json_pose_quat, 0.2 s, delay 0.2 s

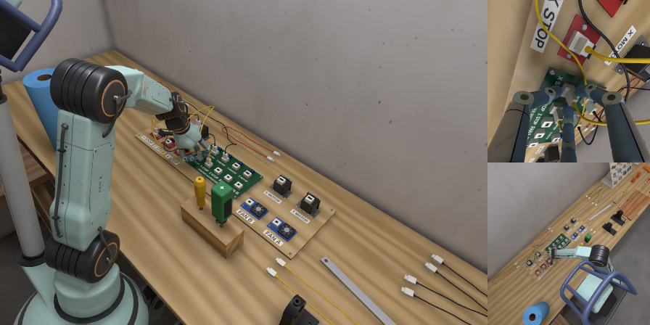R 435 151 905, 35 -4 -93, 93 -2 36, 26, tips 0 -21 146, 18 10 146, -18 10 147. Base. Camera -105 -528 1679, 55 47 -69, 68 -73 4
{"arm": {"position": [0.435, 0.151, 0.905], "rotation": [0.139, 0.704, 0.687, 0.116], "gripper": 0.026, "thumb": [0.000, -0.021, 0.146], "index": [0.018, 0.010, 0.146], "middle": [-0.018, 0.010, 0.147]}, "base": [0.000, 0.000, 0.000]}

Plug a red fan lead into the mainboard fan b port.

{"arm": {"position": [0.422, 0.151, 0.952], "thumb": [0.000, -0.020, 0.146]}}
